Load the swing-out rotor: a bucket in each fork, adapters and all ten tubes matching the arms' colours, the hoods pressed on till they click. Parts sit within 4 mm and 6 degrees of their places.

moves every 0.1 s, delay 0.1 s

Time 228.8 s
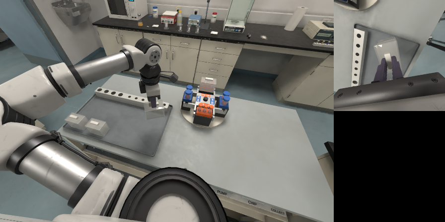C550 R486605347499600499522499402013e424546282 E506550

R553489516501482499500e527496543
R553489515501483500500e531496543
R553488515500483500500e533500542
R553489515500482499500e537497538
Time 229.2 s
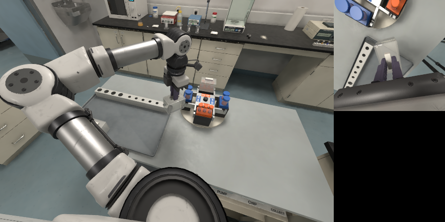C549 R511600354499600500549500413013e435545301 E506550

R553489515500482500500e539498536
R553488515501482500500e541502535
R553488515501483500500e544498531
R552489515500483500500
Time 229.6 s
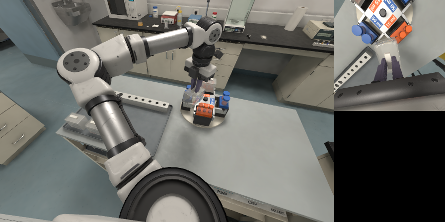C550 R531595360499600499568500427013e452545318 E506550

R553489515500482499500
R553488515501482499500
R553488515501483500500
R552490516501483500500
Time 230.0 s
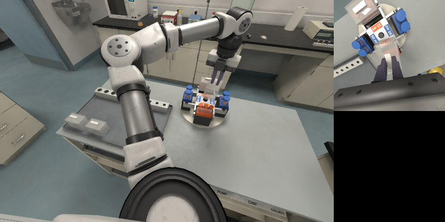C550 R556590367499600499587500450013e473541327 E506550

R550493515501483500500
R540503512501485500500
R530515509501489500500
R517523507501494499500
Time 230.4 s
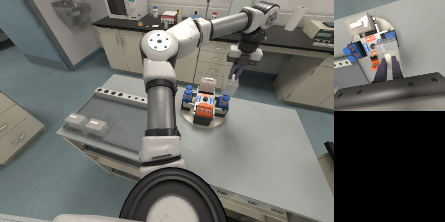C550 R574589372498600499595501469013e495540332 E506550

R508525504500498499500
R502516501
R500506500
hold
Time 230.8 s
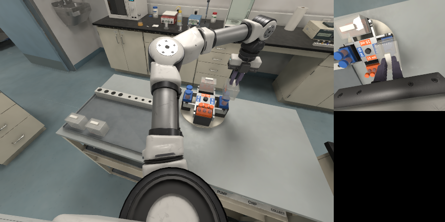C550 R579598374499600499597501475013e499544334 E506550

hold
R499508501
R499518501499500500500
R499525501
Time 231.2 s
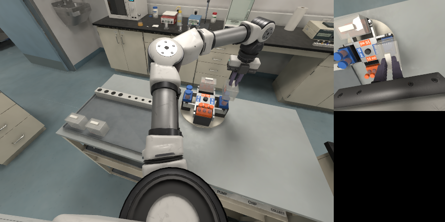C549 R579600374499600499597501474013e499545334 E506550

R499526500
R499522500
R500517500
R500515500
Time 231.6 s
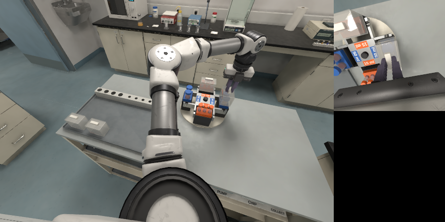C550 R579610375499600499597500475013e498550336 E506550

R500515500
R500514500
R499512500
R499512501
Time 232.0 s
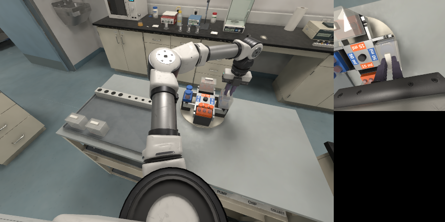C549 R579615375500600499597500474013e498552337 E506550

R499511501
R499504501
R499497501
R499496501
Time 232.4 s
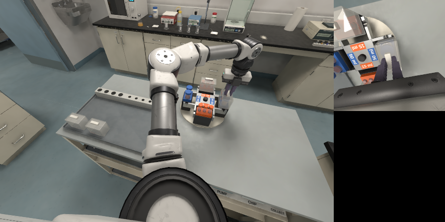C549 R579615374500600499597500474013e498552337 E506550

R499496500
hold
hold
hold
R499499500
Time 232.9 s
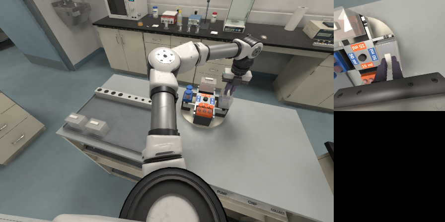C550 R579614374500600498597500474013e497552336 E506550

R499502500501500501513
hold
hold
hold
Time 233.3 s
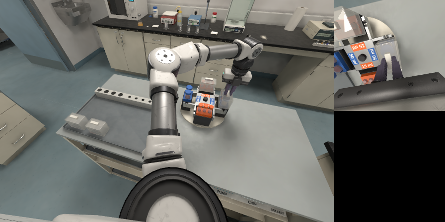C549 R579615374499600499597500474014e498552337 E506550

hold
hold
R501498500
R499487500
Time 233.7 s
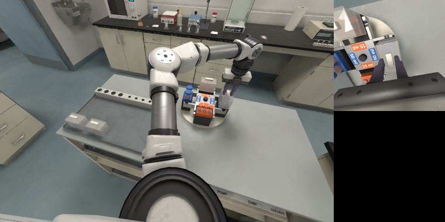C550 R579615375499600499597501474026e498552336 E506550

R495475498500499500510
R481474496500495500500
R467482493499491500500
R455494493499488500500
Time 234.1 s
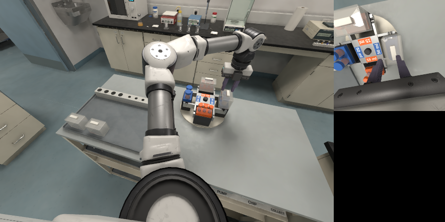C549 R573606373499600499598501479036e494548335 E506550

R448504491500486500500e449506491
R445508490500486500500e446512489
R445508490500486500500
R445508490500486500500
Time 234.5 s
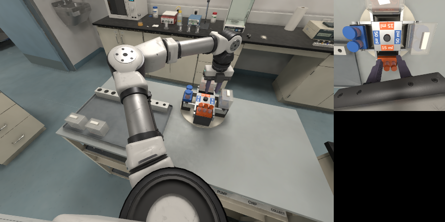C550 R551607369499600499600501499036e474548330 E506550

R445508490499486501500
R445509490499486501500
R445509490500486500500
R445508490500486500500
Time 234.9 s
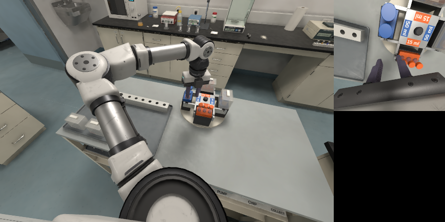C550 R528611365499600499598501520036e454547320 E506550

R445508490499486500500
R445509490499486501500
R444509490500485501500
R444508490500486500500e470505462
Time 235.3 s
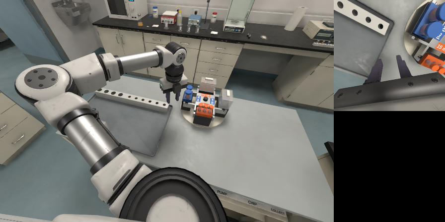C550 R504614360499600499592501540036e437547305 E506550

R445508490500486500500e473506462
R445508490500486501500e477505463
R445508490500486501500e480503463
R445508489500486500500
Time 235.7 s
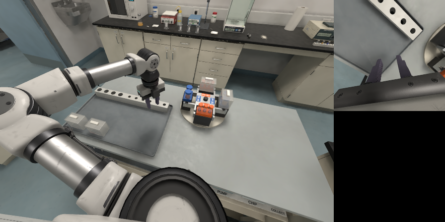C550 R481617356499600499581501559036e426549289 E506550

R445508489500486500500
R444509490500486500500
R444509490500486501500
R445508490500486501500
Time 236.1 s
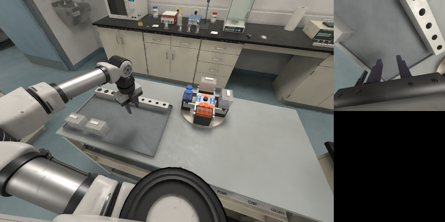C550 R457621352500600499567500574036e419551273 E506550

R445508490500486500500
R445508489500486500500
R445508489500485501500
R445508489500485501500
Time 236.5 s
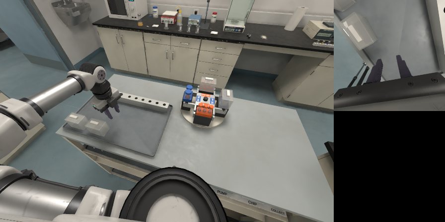C550 R434624347500600499550501587036e416553261 E506550

R447508490500486500500
R455507491500489500500
R465505493500492501500
R481503497500495501500
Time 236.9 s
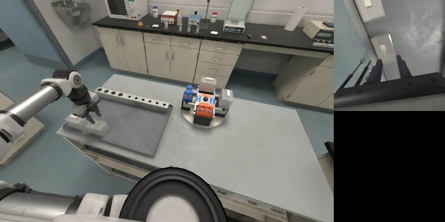C550 R413628343500600499533501595036e415556254 E506550

R494501499
hold
hold
hold
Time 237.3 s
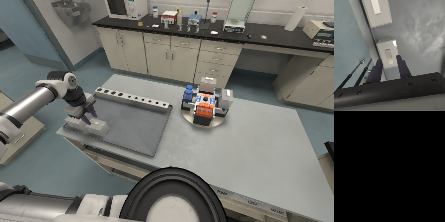C550 R410628343500600499530501595036e414556254 E506550

hold
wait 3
R501508500
R501515499500500499500
R501517499
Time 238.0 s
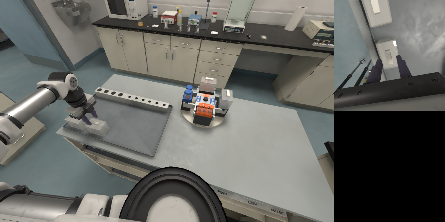C549 R410630342500600499530501595036e414556254 E506550

R500514500
R501509500
hold
hold
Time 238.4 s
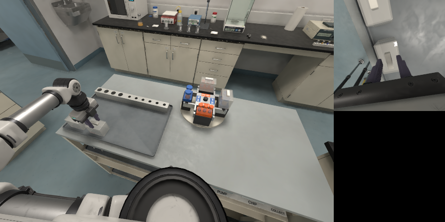C550 R411635342500600499530501595036e414560254 E506550

R499500500500500500464
hold
R500500500
hold
hold
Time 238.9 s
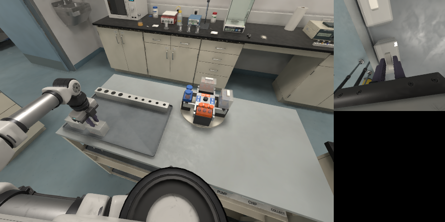C550 R410635342501600499530501595014e414560254 E506550

hold
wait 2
R502487501e500498500
R507474503
R516470506500505500500
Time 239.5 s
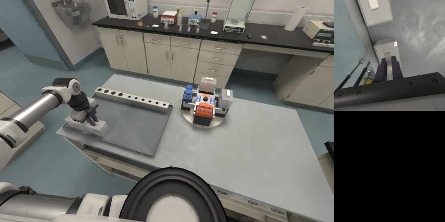C550 R411634342500600499530501595013e414560254 E506550

R526474509500511500500
R536479514500515500500
R545484517500516500500
R549486518500517500500
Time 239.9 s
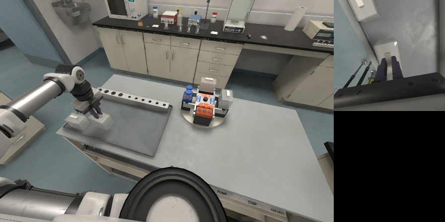C550 R421623346500600499542501591013e415554257 E506550

R549486518500518500500
R548485518500518500500
R548486518500517500500
R549486518500517499500
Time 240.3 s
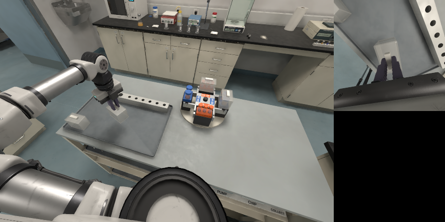C550 R442616354499600499564501577013e418551268 E506550

R549486518500517499500
R548486518500518500500
R548486518500518500500
R548486517500517500500
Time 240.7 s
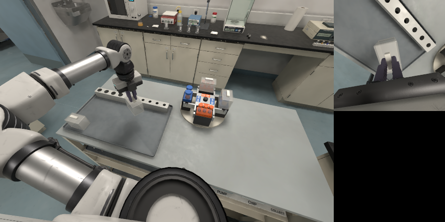C550 R462610362499600499582501557013e423548281 E506550

R549486518500517500500
R549486518500517500500
R548486517500517500500
R548486517500518500500
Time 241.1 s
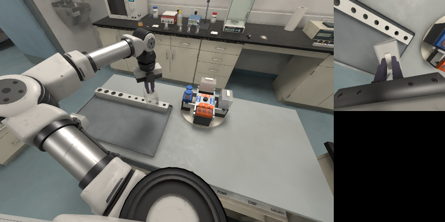C550 R483605369499600499594501534013e431546296 E506550

R548486518500518500500
R549486518500517499500
R549486517501517499500
R548486517501517500500
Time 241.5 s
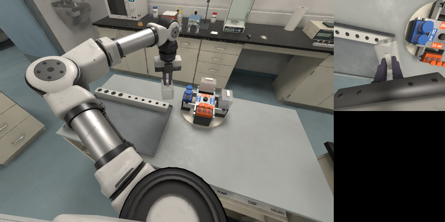C550 R503599377499600499600501509013e444545310 E506550

R547486517501518500500
R544490516500517500500
R538497514500515500500
R526509509500510500500
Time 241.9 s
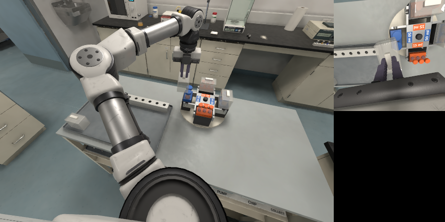C550 R521593383499600499599501486013e459544322 E506550

R513517505
R504514502
hold
R500500500
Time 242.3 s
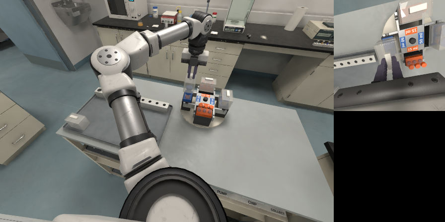C550 R531598387499600499597501474013e465547326 E506550

hold
R500501500
R500509500
R500518500
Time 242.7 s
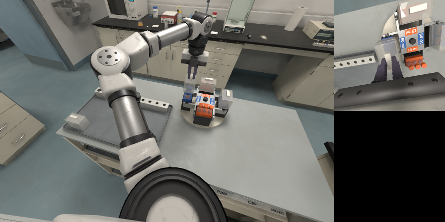C550 R531599387499600499597501474013e465547326 E506550

R500524500
R500525500
R500522500
R499517500
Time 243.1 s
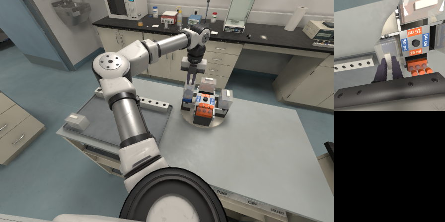C550 R531609387499600499597501474013e464551327 E506550

R500514500
R500513500e497511501
R500514500e498510501
R500513500
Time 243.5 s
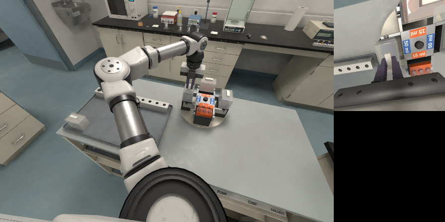C549 R531614387499600499597501474013e463555328 E506550

R500511500
R500510500
R499503500500500500500
R500497500
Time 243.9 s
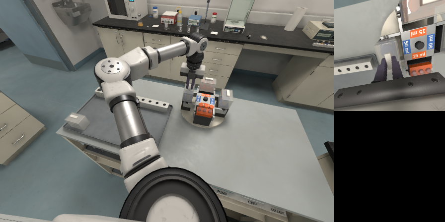C549 R531614387499600500597501474013e463555329 E506550

R500495500
hold
hold
hold
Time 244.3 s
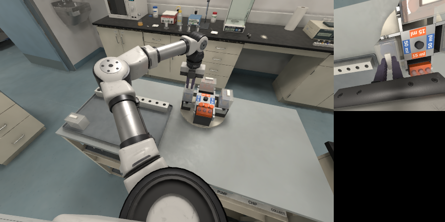C550 R531614387499600500597500474013e463555328 E506550

hold
R500500500
R500502500500500500513
R500502500
hold
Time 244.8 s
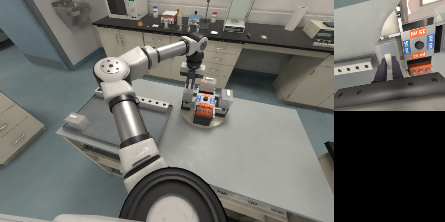C550 R531614387499600500597500474013e463555328 E506550

hold
hold
hold
R499498500
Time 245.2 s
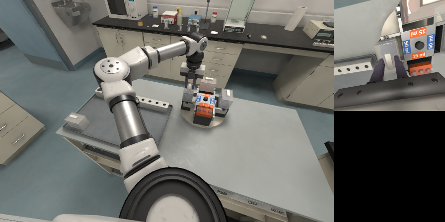C550 R531614387499600500597501474026e463555328 E506550

R498487499
R495475498500501500510
R484474496500505500500
R471481494500509500500
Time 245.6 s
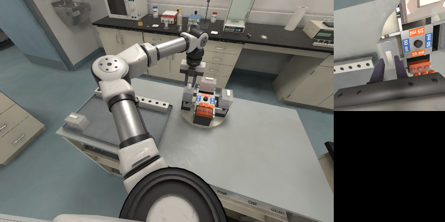C550 R530609387499600500597501474026e462552327 E506550

R458494491500513500500
R450504489500515500500
R447509488500516500500
R446510488500516500500
